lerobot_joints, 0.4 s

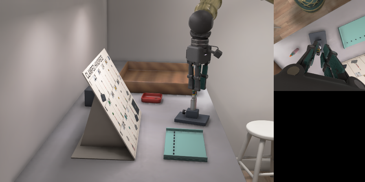R joints 136 57 36 126 -78 -66 -65, 582 -304 149, 0 -1 -100, 86 51 -1, 19. Torso joints 646. Camera 1080 919 497, -21 -94 -28, -98 21 2
{"j1.pos": 135.6, "j2.pos": 56.9, "j3.pos": 35.9, "j4.pos": 126.3, "j5.pos": -78.3, "j6.pos": -66.5, "j7.pos": -65.2, "grip.pos": 17, "t1.pos": 645.6}

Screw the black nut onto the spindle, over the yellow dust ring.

{"j1.pos": 134.5, "j2.pos": 59.6, "j3.pos": 37.8, "j4.pos": 126.9, "j5.pos": -79.8, "j6.pos": -69.0, "j7.pos": -110.4, "grip.pos": 17, "t1.pos": 645.4}
